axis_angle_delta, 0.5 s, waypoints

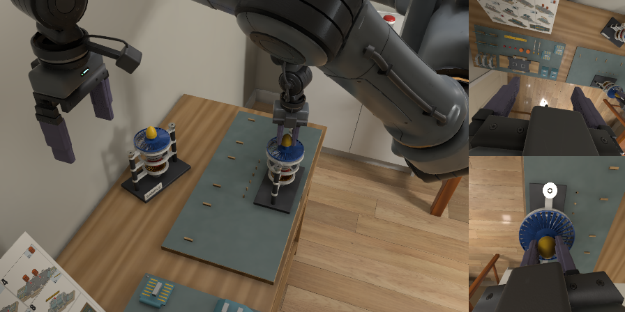R 327 -192 218, 0 0 -100, 97 23 0, 31. L 540 374 624, 0 0 -100, 0 -100 0, 94. Base. Camera 180 779 1042, 22 -70 -68, -95 -32 3

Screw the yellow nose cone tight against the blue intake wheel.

right position: 0.1 -0.1 0.0; rotation: 0.00 0.00 -1.00 60.7; gripper: 2.5
left position: 0.0 0.0 0.0
